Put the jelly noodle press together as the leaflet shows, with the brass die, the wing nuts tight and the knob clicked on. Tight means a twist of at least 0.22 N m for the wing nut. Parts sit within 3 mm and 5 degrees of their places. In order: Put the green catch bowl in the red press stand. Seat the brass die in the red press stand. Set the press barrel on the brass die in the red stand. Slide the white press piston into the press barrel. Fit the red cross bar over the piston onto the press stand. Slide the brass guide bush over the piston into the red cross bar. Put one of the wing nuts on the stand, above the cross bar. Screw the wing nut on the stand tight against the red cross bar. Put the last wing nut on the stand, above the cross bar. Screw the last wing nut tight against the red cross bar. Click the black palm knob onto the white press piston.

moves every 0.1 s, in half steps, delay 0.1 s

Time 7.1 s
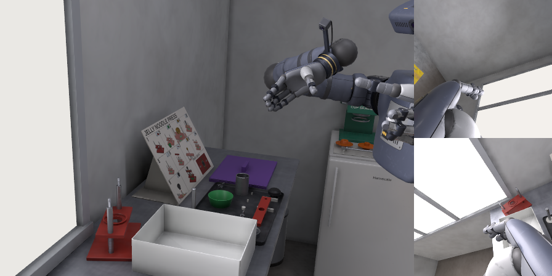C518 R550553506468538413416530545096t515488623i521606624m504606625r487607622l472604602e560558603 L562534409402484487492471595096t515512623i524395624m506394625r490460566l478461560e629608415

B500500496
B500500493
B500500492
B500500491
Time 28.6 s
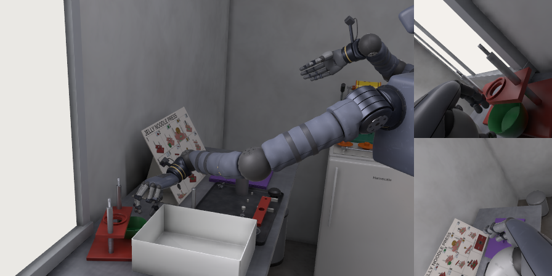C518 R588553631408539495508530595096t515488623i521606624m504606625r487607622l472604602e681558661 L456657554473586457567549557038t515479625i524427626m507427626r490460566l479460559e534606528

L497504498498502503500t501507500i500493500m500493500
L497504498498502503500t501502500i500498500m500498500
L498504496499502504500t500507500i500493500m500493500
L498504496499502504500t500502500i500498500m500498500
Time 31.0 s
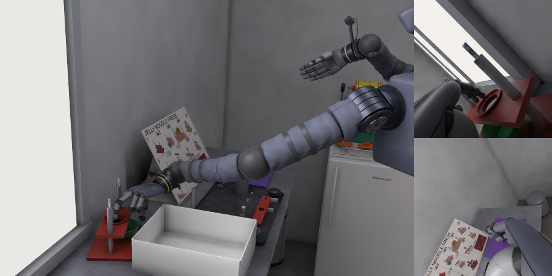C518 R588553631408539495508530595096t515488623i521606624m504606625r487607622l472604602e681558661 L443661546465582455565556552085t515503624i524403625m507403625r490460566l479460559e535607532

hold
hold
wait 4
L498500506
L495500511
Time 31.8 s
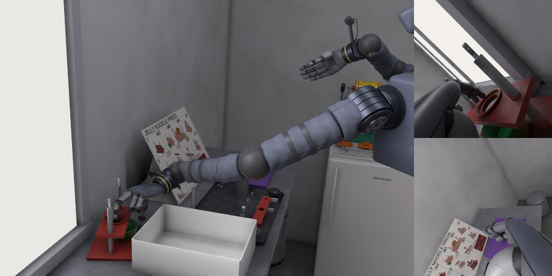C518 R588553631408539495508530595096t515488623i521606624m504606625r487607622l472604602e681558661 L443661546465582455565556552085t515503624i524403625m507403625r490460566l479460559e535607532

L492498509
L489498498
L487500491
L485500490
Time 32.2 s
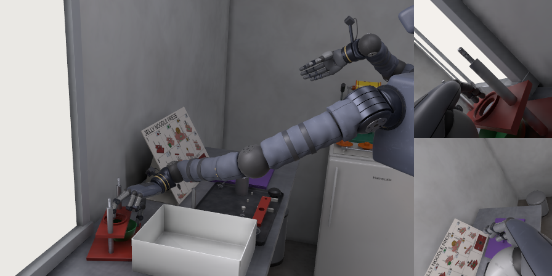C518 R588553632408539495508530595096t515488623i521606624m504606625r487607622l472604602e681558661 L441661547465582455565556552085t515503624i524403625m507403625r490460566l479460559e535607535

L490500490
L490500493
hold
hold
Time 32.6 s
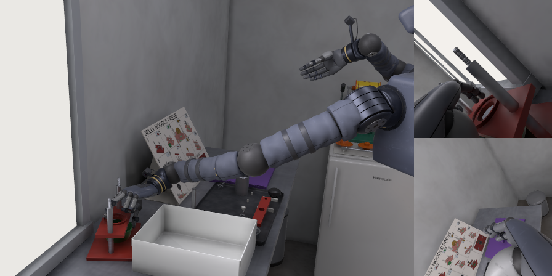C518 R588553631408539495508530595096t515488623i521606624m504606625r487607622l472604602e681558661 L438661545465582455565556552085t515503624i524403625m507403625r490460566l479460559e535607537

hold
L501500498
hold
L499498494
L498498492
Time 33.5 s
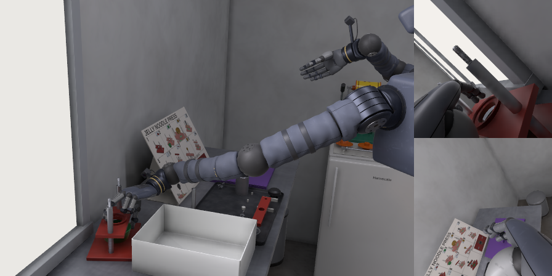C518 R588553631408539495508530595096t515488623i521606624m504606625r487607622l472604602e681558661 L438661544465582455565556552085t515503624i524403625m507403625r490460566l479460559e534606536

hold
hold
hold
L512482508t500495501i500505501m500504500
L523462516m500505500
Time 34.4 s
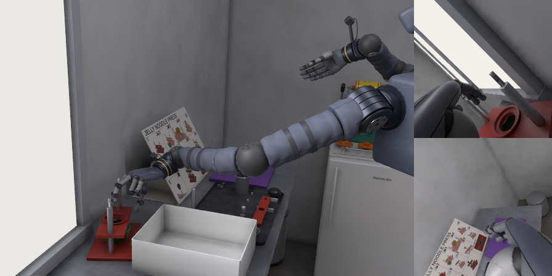C518 R588553631408539495507530595096t515488623i521606624m504606625r487607622l472604602e681558661 L443645547464582456565556551074t515497625i524409626m507408625r490460566l479460559e532602525

L537430513511514495500t500501500i500500499m500501500r501500500e492448434
L559460521516524494500i500499500
L569482523521528495500
L572492525522528493500
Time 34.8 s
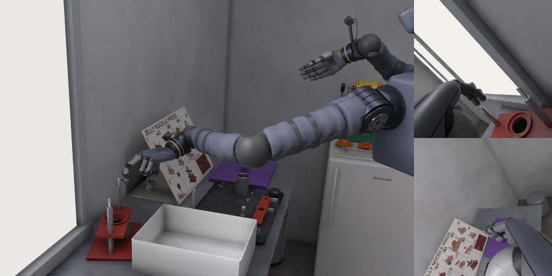C518 R588553631408539495507530595096t515488623i521606624m504606625r487607622l472604602e681558661 L452632551461587468573550547073t515497625i523409625m507409625r491460566l479460559e530591511

L574498526520528492500r499500500
L575500529521528490500
L578500531521528487500
L582502532517528485500
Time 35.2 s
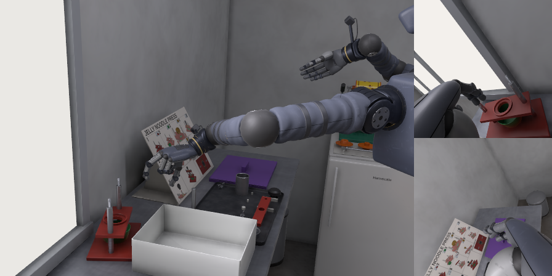C518 R588553631408539495508530595096t515488623i521606624m504606625r487607622l472604602e681558661 L469631557462592490584539537074t515497625i523408626m507409625r490460566l479460559e531573499

L588502534514528483500
L590500535508528481500
L591500538503528478500
L589500539497526476500
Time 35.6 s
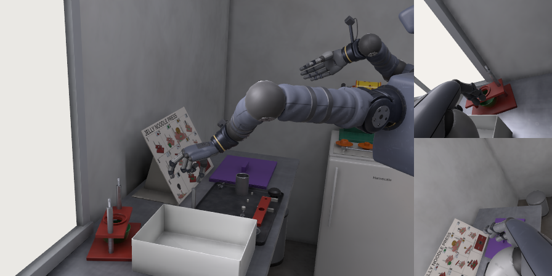C518 R588553631408538495508530595096t515488623i521606624m504606625r487607622l472604602e681558661 L489632565473596504595525521074t515497625i523408626m507409625r490460566l479460559e533555497

L588504541492524476500
L587514540492524476500
L576536535493522478500
L563558528494516481500
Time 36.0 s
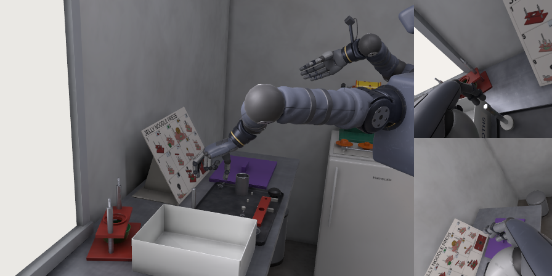C518 R588553631408539495508530595096t515488623i521606624m504606625r487607622l472604602e681558661 L509634574491600503600509502074t515497625i523408626m507409625r490460566l479460559e532557497

L541582518495510487500
L518596510497506493500
L505598503
L503590499
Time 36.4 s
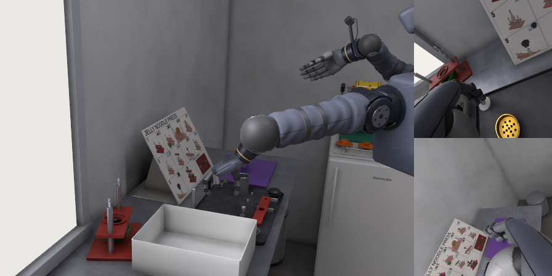C518 R588553631408539495508530595096t515488623i521606624m504606625r487607622l472604602e681558661 L516652577500600500600500494074t515497625i523408626m507409625r490460566l479460559e531576499

L501566498
L500542500
L500520500
hold
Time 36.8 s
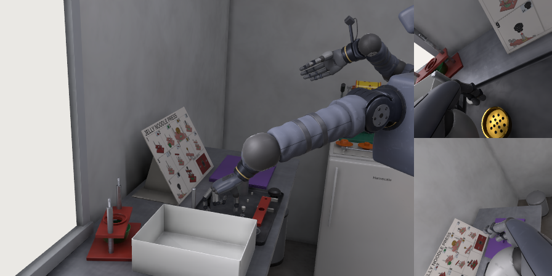C518 R588553631408539495508530595096t515488623i521606624m504606625r487607622l472604602e681558661 L517665577500600500600500494074t515497625i523408626m507409625r490460566l479460559e533588500

hold
hold
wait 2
L498516503
L497532505
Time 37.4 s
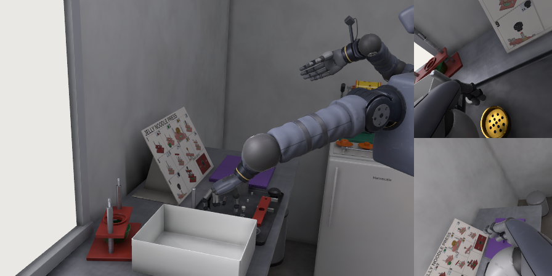C518 R588553631408539495508530595096t515488623i521606624m504606625r487607622l472604602e681558661 L516666577500600500600500494074t515497625i523408626m507409625r490460566l479460559e534588500

L498534503
L497526501
L500516500
hold
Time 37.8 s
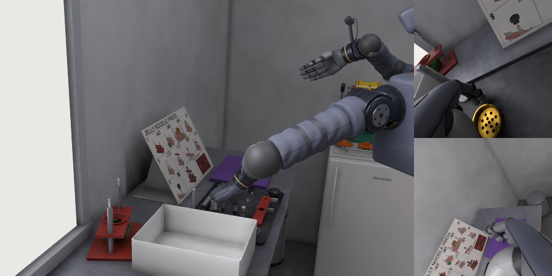C518 R588553631408539495508530595096t515488623i521606624m504606625r487607622l472604602e681558661 L516673578500600500600500494074t515497625i523408626m507409625r490460566l479460559e535594501

L503500499
Lt500497500i500503500m500504500
Lt500496500i500504500m500505500
Lm500505500
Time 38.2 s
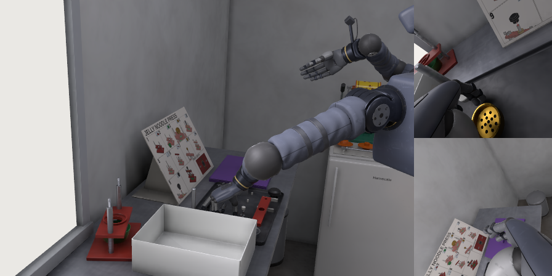C518 R588553631408539495508530595096t515488623i521606624m504606625r487607622l472604602e681558661 L516673578500600500600500494071t515496625i523410626m507411625r490460566l479460559e535594501

Lt500496500i500504500m500505500
Lt500496500i500504500m500505500
Lm500505500
Lt500496500i500504500m500505500
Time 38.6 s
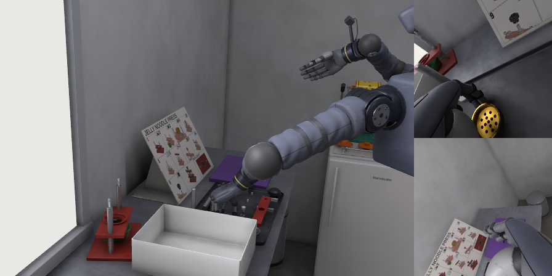C518 R588553631408539495508530595096t515488623i521606624m504606625r487607622l472604602e681558661 L516673577500600500600500494061t515491625i523415626m506417626r490460566l479460559e535594501

Lt500496500i500504500m500505500
Lt500501500i501504500m500500499
Li501504500
Li500505500
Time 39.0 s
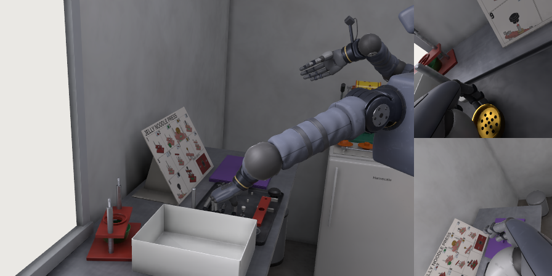C518 R588553631408539495508530595096t515488623i521606624m504606625r487607622l472604602e681558661 L516673577500600500600500494057t515491625i524419626m506419625r490460566l479460559e535594501

Li500505500
Lt500494499i499503499m500503500
Lt501481498i499507499m500508499r500500497l500500498
Lt502471496i499511498m500512498
Lt502471495i499514498m499512497r500500497l501500497
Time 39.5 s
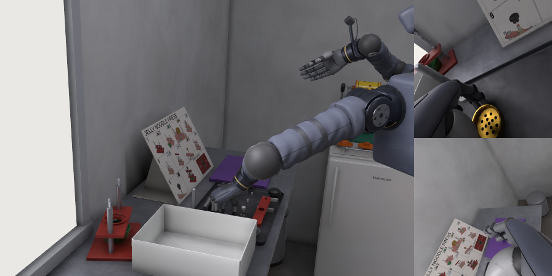C518 R588553631408539495508530595096t515488623i521606624m504606625r487607622l472604602e681558661 L516673577500600500600500494055t515490624i524421625m506420625r490460565l479460559e535594501

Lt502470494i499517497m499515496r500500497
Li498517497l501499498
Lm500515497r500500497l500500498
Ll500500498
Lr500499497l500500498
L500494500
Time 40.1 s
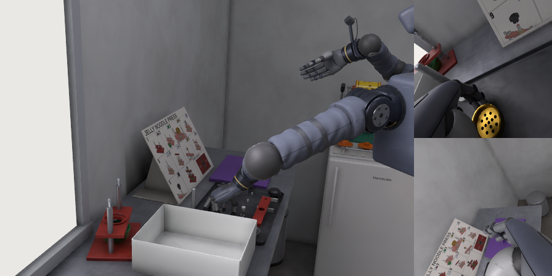C518 R588553631408539495508530595096t515488623i521606624m504606625r487607622l472604602e681558661 L516673578500600500600500494052t515488624i524422625m506421625r490460560l479460554e535594501

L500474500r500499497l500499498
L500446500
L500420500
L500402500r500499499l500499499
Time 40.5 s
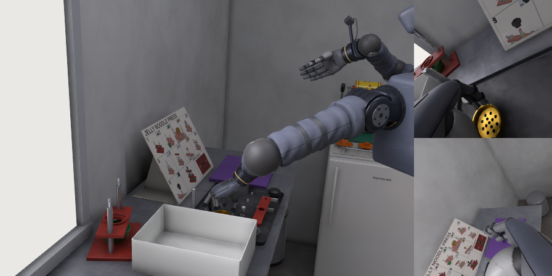C518 R588553631408539495508530595096t515488623i521606624m504606625r487607622l472604602e681558661 L516667577500600500600500494052t515488624i524422625m505421625r490459557l478459552e534590500

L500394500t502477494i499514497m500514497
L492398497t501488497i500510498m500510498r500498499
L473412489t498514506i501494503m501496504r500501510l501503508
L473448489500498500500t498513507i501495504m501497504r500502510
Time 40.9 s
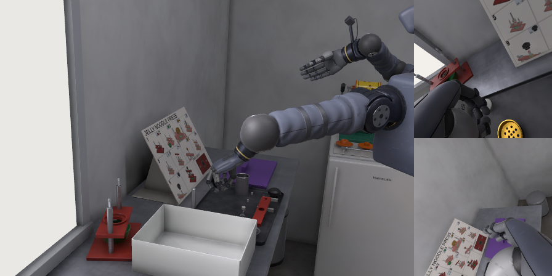C518 R588553631408538495508530595096t515488623i521606624m504606625r487607622l472604602e681558661 L515645577499600500600501494000t517455618i522442622m506440621r490458556l478458551e531573499

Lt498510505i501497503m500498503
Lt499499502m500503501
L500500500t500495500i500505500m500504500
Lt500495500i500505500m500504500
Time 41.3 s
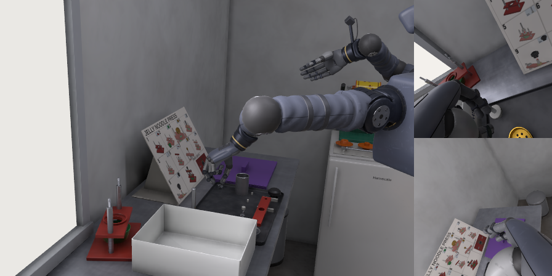C518 R588553631408539495508530595096t515488623i521606624m504606625r487607622l472604602e681558661 L512639576499600500600501495014t515467624i524438625m506438625r490460566l479461559e531564498

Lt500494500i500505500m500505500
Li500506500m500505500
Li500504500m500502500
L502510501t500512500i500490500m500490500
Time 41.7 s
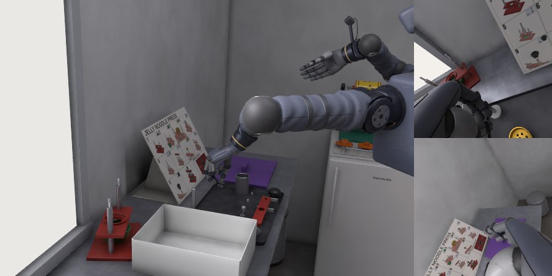C518 R588553631408539495508530595096t515488623i521606624m504606625r487607622l472604602e681558661 L512639576499600500600501495002t515461625i524444626m506443625r490460566l479461559e531564498

L506524502t500521500i500479500m500481500
L509534501t500528500i500472500m500475500
L509536501t500528499i500472499m500474500
L509536501i500482499
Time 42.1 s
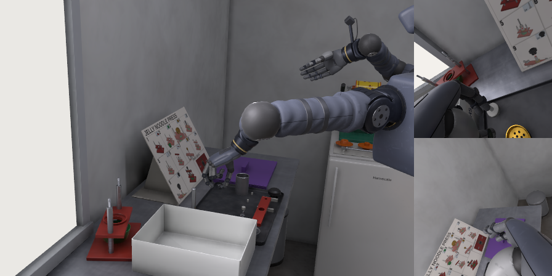C518 R588553631408539495508530595096t515488623i521606624m504606625r487607622l472604602e681558661 L513643576500600500600500495037t515479625i524427626m506426625r490460566l479461559e531569498

L509534501
L511536502t500504500
L511536502
L509536501
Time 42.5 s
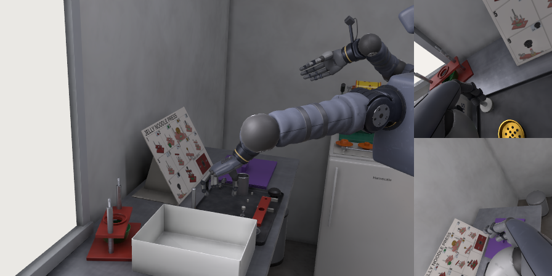C518 R588553631408539495508530595096t515488623i521606624m504606625r487607622l472604602e681558661 L515651576499600500600501495074t515497624i524409625m506409625r490460566l479461559e532576499

L509534501
L509536501
L509536501
L509532501
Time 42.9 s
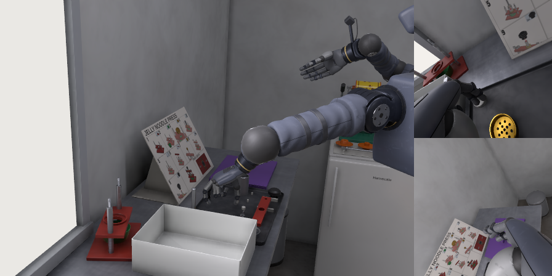C518 R588553631408539495508530595096t515488623i521606624m504606625r487607622l472604602e681558661 L517659577499600500600501495074t515498624i524409625m506409625r490460566l479461559e533584499

L509528501500502500500
L506520502
hold
hold
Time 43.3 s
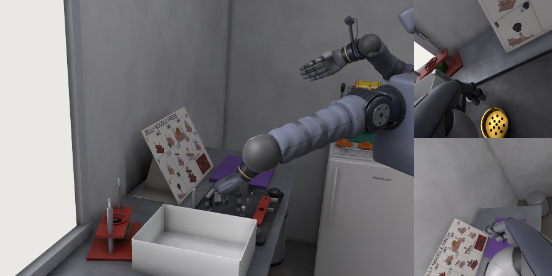C518 R588553631408539495508530595096t515488623i521606624m504606625r487607622l472604602e681558661 L518665577500600500600500494074t515498624i524409625m506409625r490460566l479461559e534589500

hold
hold
L500518500
L498534499499500497500
L499538497
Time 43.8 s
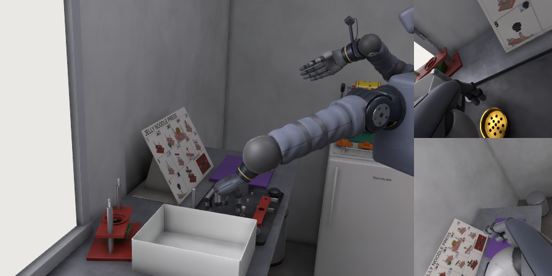C518 R588553631408539495508530595096t515488623i521606624m504606625r487607622l472604602e681558661 L518667577499600500600501495074t515498624i524409625m506409625r490460566l479461559e534590500

L501530498
L501518498
L500504500
hold
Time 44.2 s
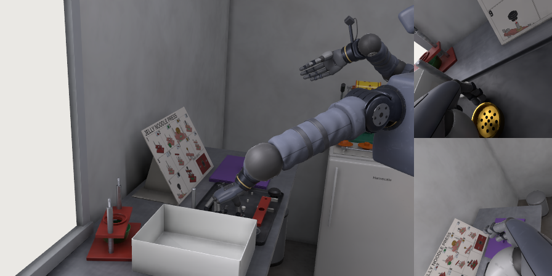C518 R588553631408539495508530595096t515488623i521606624m504606625r487607622l472604602e681558661 L518673577501600500600499494074t515498624i524409625m506409625r490460566l479461559e535594500

Lt500496500i500506500m500504500
Lt500495500m500505500
Lt500495500i500507500m500505500
Lt500495500i500506500m500505500
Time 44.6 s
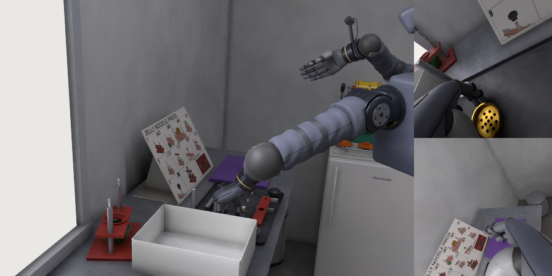C518 R588553631408539495508530595096t515488623i521606624m504606625r487607622l472604602e681558661 L518673577501600500600499495066t515494624i524414625m506413625r490460566l479461559e535594500

Lt500496500i500506500m500505500
Lt500496500i500506500m500505500
Lt500496500i500499500m500505500
Lt500501500i500498500m500505500
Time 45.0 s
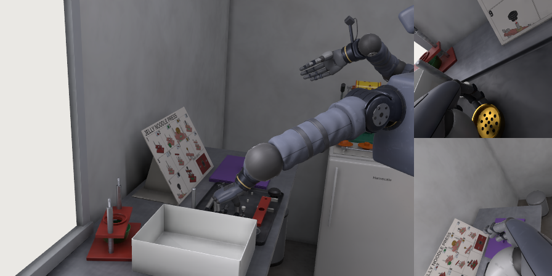C518 R588553631408539495508530595096t515488623i521606624m504606625r487607622l472604602e681558661 L518673577501600500600499495057t515490624i524420625m506418625r490460566l479461559e535594500

Lt500499500i500501500m500501500
Lt500488499i499507500m500505499r500500499l500499499
Lt501476497i499513499m500509498r500500497l500500498
Lt502469494i499514498m500513496l501500497
Lt502471495r500500497l501499497
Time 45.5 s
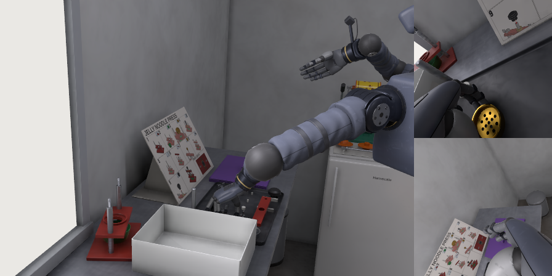C518 R588553631408539495508530595096t515488623i521606624m504606625r487607622l472604602e681558661 L518673577501600500600499494054t515489624i524421625m506420625r490460565l479461558e535594500

Lt502470494i498516497m499516496r500500497l501499497
Lr500500497
Lr500500497l500500498
Lr500500497l500500498
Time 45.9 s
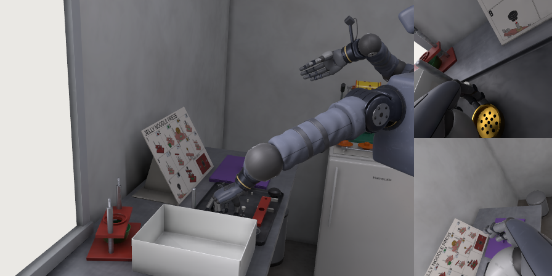C518 R588553631408539495508530595096t515488623i521606624m504606625r487607622l472604602e681558661 L518673577501600500600499495052t515488624i524422625m506420625r490460561l479460555e535594500

L500496500
L500474500r500499498l500499498
L498446499
L489418495
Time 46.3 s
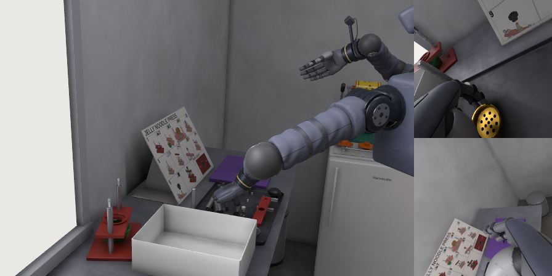C518 R588553631408539495508530595096t515488623i521606624m504606625r487607622l472604602e681558661 L518671577501600500600499495052t515488624i524422625m505421625r491460558l479460553e535593500

L483400493500498500500r499499499l500499499
L477394491
L471398490
L454408483r500499499
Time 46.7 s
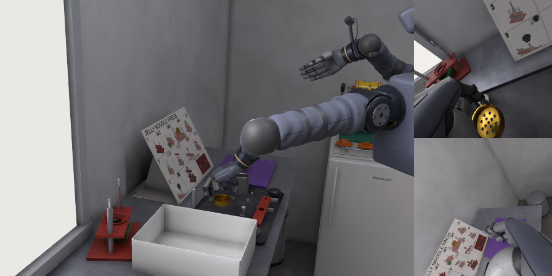C518 R588553631408538495508530595096t515488623i521606624m504606625r487607622l472604602e681558661 L515651575501600500600499496052t515488624i524422625m505421625r490459557l478458551e532575498

L438422474498498499500
L420448468498496499500
L407472463500496500500
L400488458
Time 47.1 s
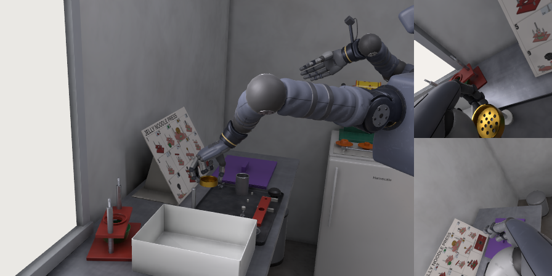C518 R588553631408538495508530595096t515488623i521606624m504606625r487607622l472604602e681558661 L501635570501600499600499497052t515488624i524422625m505421625r490458556l478458551e533550498

L400496458500496500500
L402498460
L402500460499496502500
L402500460501496503500
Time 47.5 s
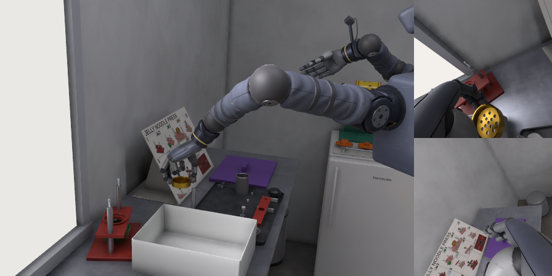C518 R588553631408539495508530595096t515488623i521606624m504606625r487607622l472604602e681558661 L479633562502600500600498499052t515488624i524422625m505421625r490458556l478458551e535546497

L401498461501496503500
L401496461499496502500t501470494m501515497r500499499
L401500461499496502500
L403514461501496503500
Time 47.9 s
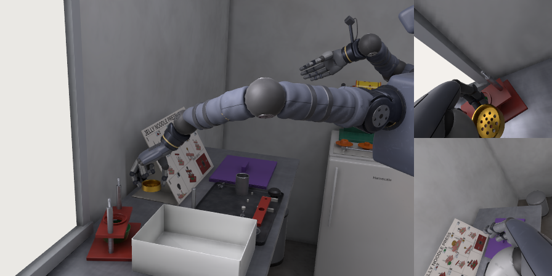C518 R588553631408539495508530595096t515488623i521606624m504606625r487607622l472604602e681558661 L457633553501600499600499502052t515488624i524422625m505420625r490458556l478458551e532556498

L411532461499496502500
L432560468500496500500
L454578483
L471564492
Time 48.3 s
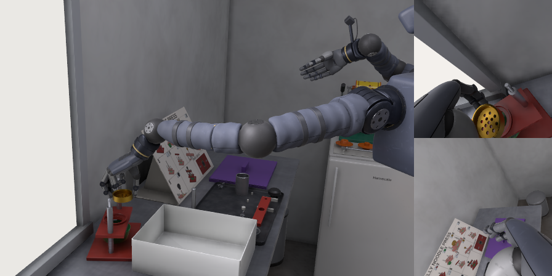C518 R588553631408539495508530595096t515488623i521606624m504606625r487607622l472604602e681558661 L438641545502600500600498505052t514488624i524422625m506420626r490457556l478458551e531583504

L487540498498500503500
L496516499
hold
hold
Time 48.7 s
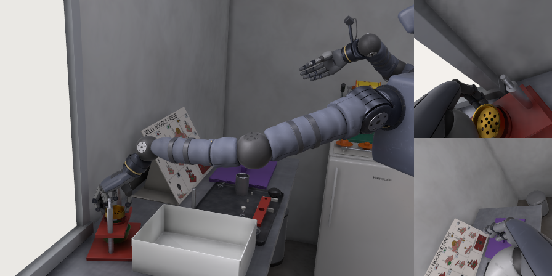C518 R588553632408539495508530595096t515488623i521606624m504606625r487607622l472604602e681558661 L434651544501600500600499505052t514488624i524422625m506420626r490457556l478458551e531591511

hold
hold
L500502500
L500508500497500501500
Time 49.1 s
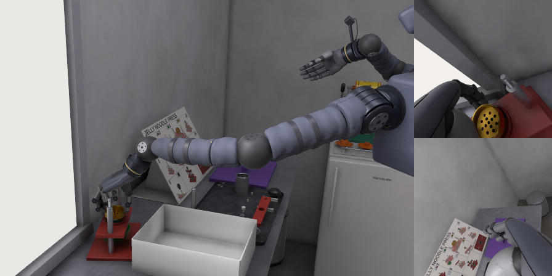C518 R588553631408539495508530595096t515488623i521606624m504606625r487607622l472604602e681558661 L434651544501600499600499505052t514488624i524422625m506420626r490457556l478458551e531591511

L502510501
L501508503497500501500
L502508501
L502510501
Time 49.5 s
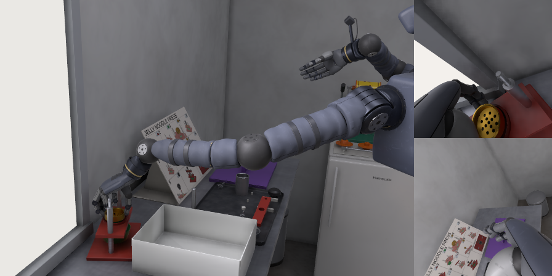C518 R588553631408539495508530595096t515488623i521606624m504606625r487607622l472604602e681558661 L434653544500600498600500505052t514488624i524422625m506420626r490457556l478458551e531592512

L501510498
L501506498
hold
hold
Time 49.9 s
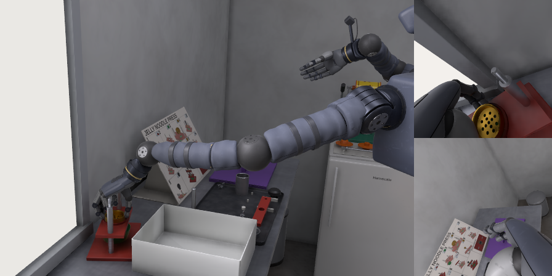C518 R588553631408539495508530595096t515488623i521606624m504606625r487607622l472604602e681558661 L434655544500600497600500505052t514488624i524422625m507420626r490457556l478458551e531593513

Lt503474495i499513498m500513496
Lt501489499i500505500m500506499
Lt500501500i500499500m500499500
Lt499502500i500498500m500498500
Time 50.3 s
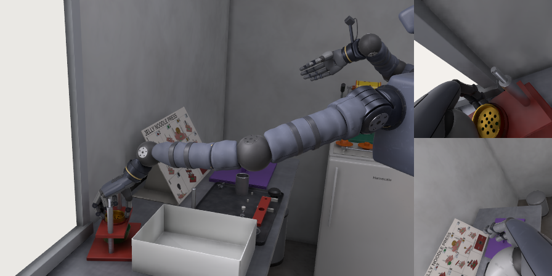C518 R588553631408539495508530595096t515488623i521606624m504606625r487607622l472604602e681558661 L434655544500600497600500505053t515489624i524422625m507420625r490457556l478458551e531593513

L500502500t499502500i499497500m500496500
Lt500503500i500496500m500495500
Lt500508500i500491500m500489501r500501504l500501503
Lt501506500i500492500m500491500
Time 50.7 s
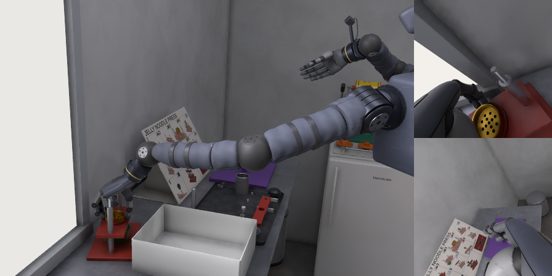C518 R588553631408539495508530595096t515488623i521606624m504606625r487607622l472604602e681558661 L434655544500600497600500505061t514493624i524418625m507416625r490457556l478458551e531593513

Lt501503500m500496500r500502507l501502506
hold
L502496501t500497500i500501500m500502500r500501506l501501505
L502478501t500494500i500503500m500502500
